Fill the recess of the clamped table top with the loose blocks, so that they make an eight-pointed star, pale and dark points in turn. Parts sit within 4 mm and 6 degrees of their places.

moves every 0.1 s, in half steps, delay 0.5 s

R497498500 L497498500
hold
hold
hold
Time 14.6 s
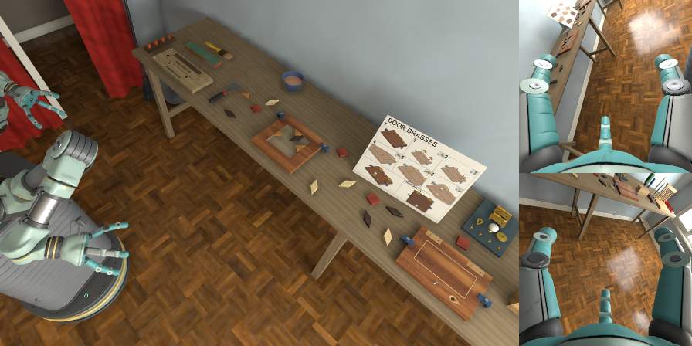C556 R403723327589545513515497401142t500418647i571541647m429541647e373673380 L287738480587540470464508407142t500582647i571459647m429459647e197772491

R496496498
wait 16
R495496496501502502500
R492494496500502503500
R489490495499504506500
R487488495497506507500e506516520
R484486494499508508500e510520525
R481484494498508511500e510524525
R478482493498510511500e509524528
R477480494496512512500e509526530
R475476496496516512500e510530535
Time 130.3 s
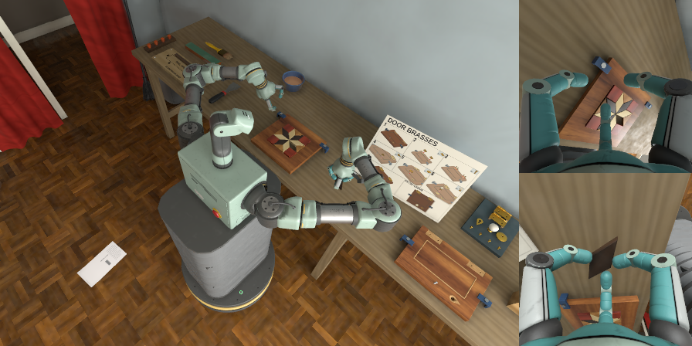C556 R589778432500600500402500482029t500471634i516511631m484510631e606719364 L524762535548585521575448541057t500537638i531482638m469482638e428729532

R411498603503488500500 L477498540505498482500
R411502603500488500500 L477498540506498481500
R411506603500490500500 L479498539506498481500
R415512598500490500500 L479498536506498481500
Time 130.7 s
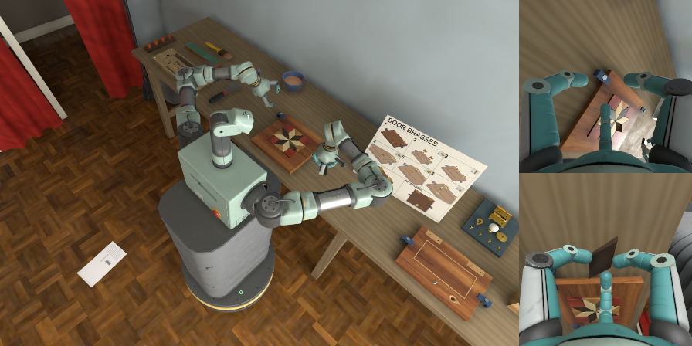C556 R574778450501600499403500476029t500471633i516510632m484510631e603719386 L520762543556579524568439541057t500537638i531482638m469482638e419732530

R422518591503488500500 L481498535505498482500
R440520571503488500500 L485498527505498482500
R458522549503490500500 L490498517504498485500
R477514526 L495496506502498489500
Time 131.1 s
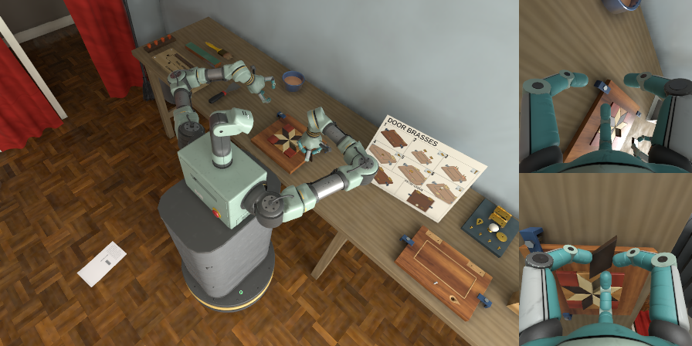C556 R559778469501600499405500470030t500471633i518510632m483510632e594719408 L517762550564572527560431540057t500537638i531482638m469482638e411735528

R490508510
L500496497
hold
L499498498
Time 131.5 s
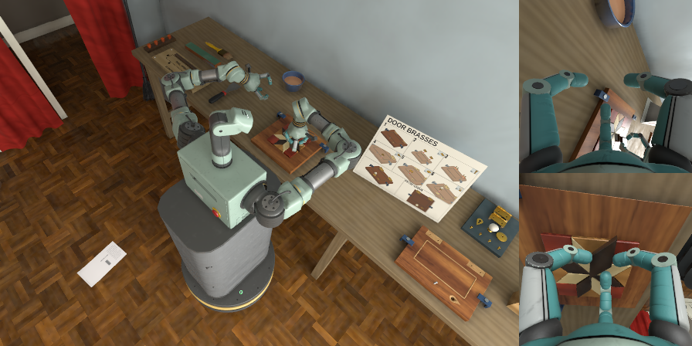C556 R548782482500600500407500463030t500471633i518510632m483510632e585721422 L514762556571564530552424539057t500537638i531482638m469482638e404736526

hold
hold
hold
R501496494 L502496496
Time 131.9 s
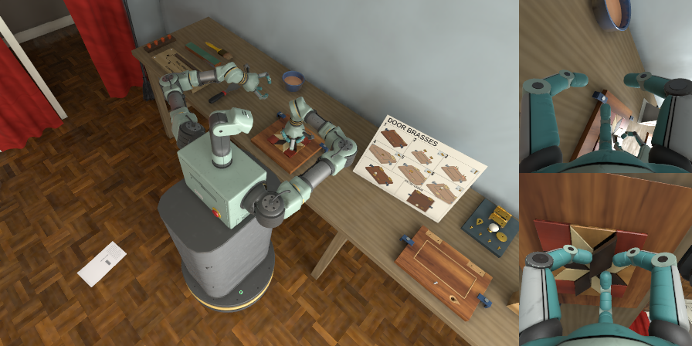C556 R546783484500600500407500462030t500471633i518510632m483510632e584722424 L514762556572562530550423539057t500537638i531482638m469482638e403737525

R503496493 L504496495
hold
hold
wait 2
R499502496499496498500t500511494i497494497m501494498
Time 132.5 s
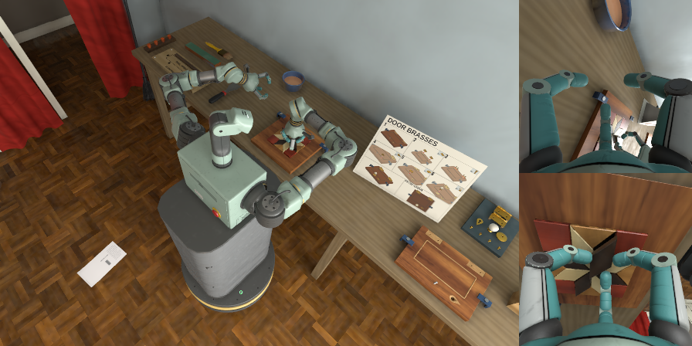C556 R547783484500600500407500462030t500471633i518510632m483510632e584722424 L514762556572562530550423539057t500537638i531482638m469482638e403737525

R498506494497494495500
R498510494497492495500
R498510497
R500512497
R500512497
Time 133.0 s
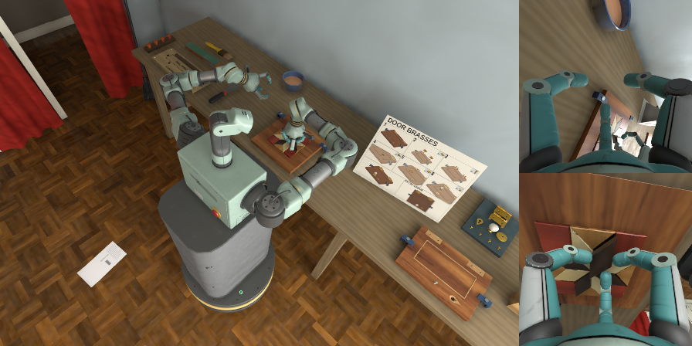C556 R547783484500600500407500462030t500471633i518510632m483510632e584722424 L514762556572562530550423539057t500537638i531482638m469482638e404737525

R500510497
hold
hold
hold
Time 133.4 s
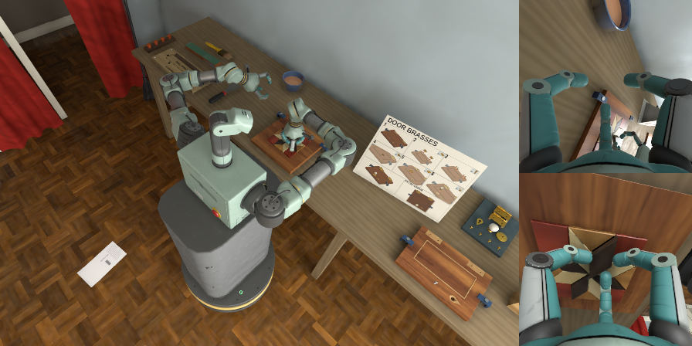C556 R547785483503600498409502459030t500471633i518510632m483510632e583722425 L514762556572562530550423539057t500537638i531482638m469482638e404737525

R500498497
hold
hold
Rt500505497i499496499m501497499
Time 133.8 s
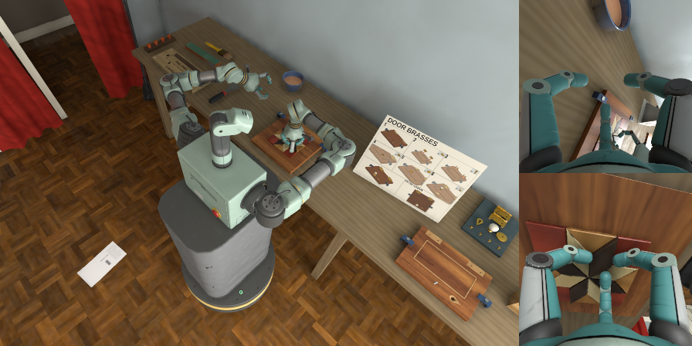C556 R547787483503600498409502459030t500471633i517510632m483510632e583724425 L514762556572562530550423539057t500537638i531482638m469482638e404737525

R500496497t500499500i500499500m501500500
R500494497t500498502i501501500m499501500
R500490497t500498504i503502500m497502500
R499480496t500496506i509505500m491505500
R499474498500502500500t500492509i513507506m486508506
R496474505503510500500t500493504i511506506
R493480517503520500500t500497499
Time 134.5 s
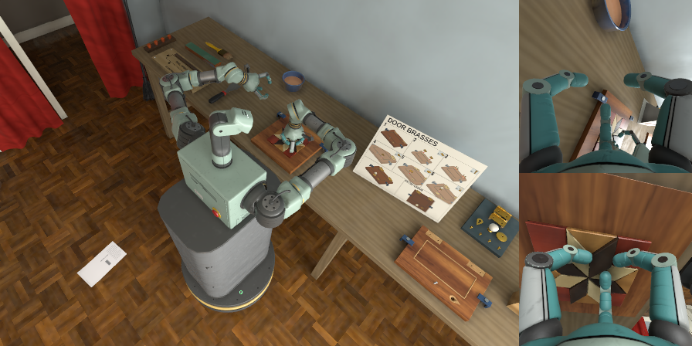C556 R547787483503600498409502459031t500470633i518510632m483510632e583723425 L514762556572562530550423539057t500537638i531482638m469482638e404737525

R486488536503532500500t500498498
R480492555501538502500t500501498
R475496573501542502500
R472496583501542502500t500502498
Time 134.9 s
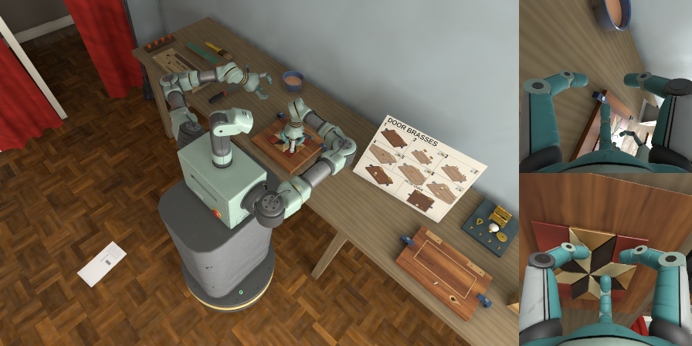C556 R547784484502600499408502460054t500462642i529517637m470517637e583721425 L514762556572562530550423539057t500537638i531482638m469482638e404737525

R471498581503542500500t500500499
R474496574503540500500
R480498555503538500500
R487496538503532500500
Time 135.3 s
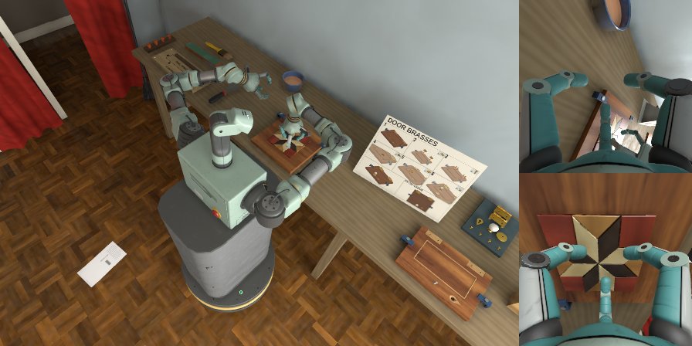C556 R544782490502600499403501477058t500462640i531518638m468518638e579721428 L514762556572562530550423539057t500537638i531482638m469482638e404737525

R495498518503522500500
hold
hold
hold
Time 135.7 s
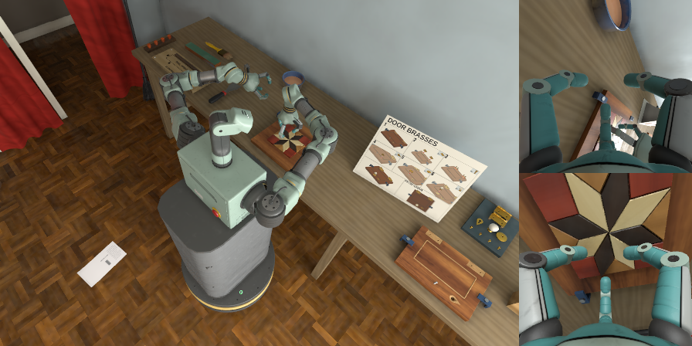C556 R539782506501600499400501504057t500463638i531518638m468519638e565723440 L514762556572562530550423539057t500537638i531482638m469482638e404737525

hold
hold
hold
R498500497497500500500
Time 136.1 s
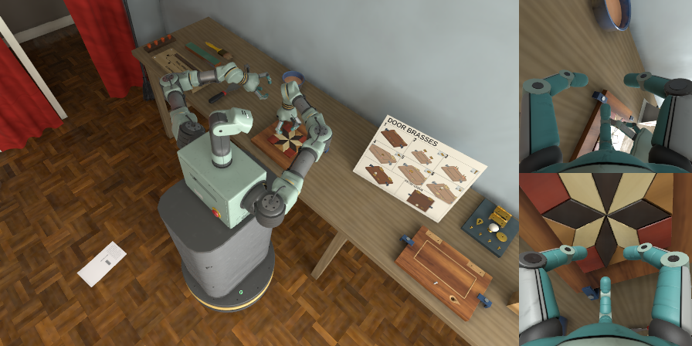C556 R539782508501600500401500514057t500463638i531518638m468519638e563723442 L515762556572562530550423539057t500537638i531482638m469482638e404737525

R497504495494500499500
R497506495492500499500
R498508494
R500510493
R501510492
R503506491
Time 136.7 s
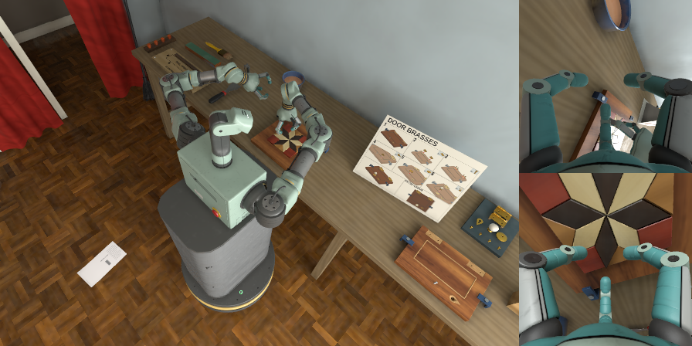C556 R539783508501600499401501514057t500463638i531518638m468519638e563723442 L514762556572562530550423539057t500537638i531482638m469482638e404737525

R501502492
R501500492
hold
R503498493
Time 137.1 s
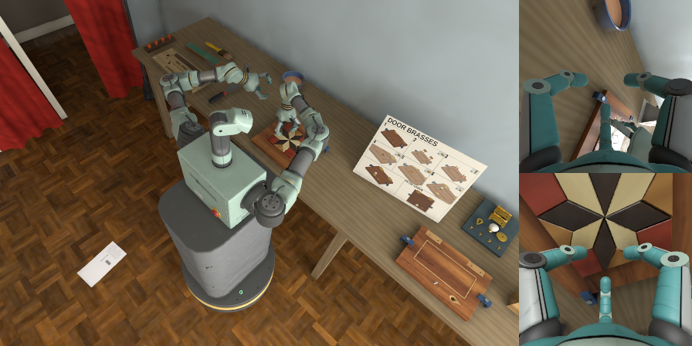C556 R538785508501600496401502513057t500463638i531518638m468519638e561724443 L514762556572562530550423539057t500537638i531482638m469482638e404737525

hold
R501498492
hold
hold
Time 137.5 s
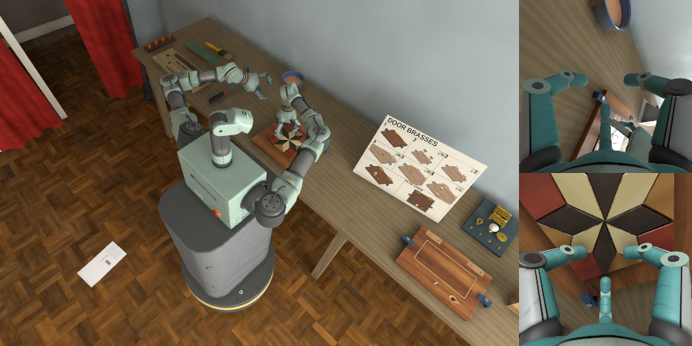C556 R539785507501600496401502514057t500463638i531518638m468519638e562724442 L514762556572562530550423539057t500537638i531482638m469482638e404737525

hold
R501496494
R508486487509498499500
R518472477518494497500
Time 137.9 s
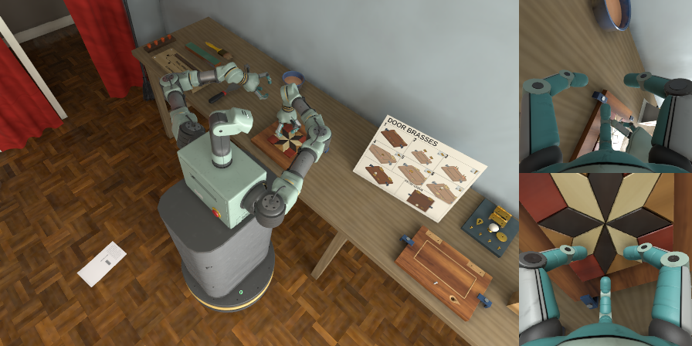C556 R539786506501600496401502513057t500463638i531518638m468519638e563725442 L514762556572562530550423539057t500537638i531482638m469482638e404737525

R536454460528492498500
R551442440530490498500
R567430424534490496500
R574422417534490496500
R579422414534490496500
